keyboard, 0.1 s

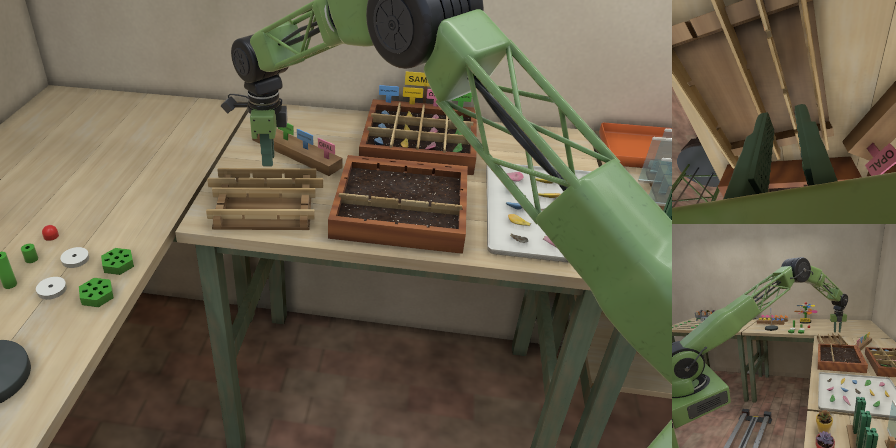R -142 745 1220, 1 100 0, 1 0 100, 24. Base. Camera 831, 0 60 80, 100 -1 0

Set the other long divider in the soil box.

> a1
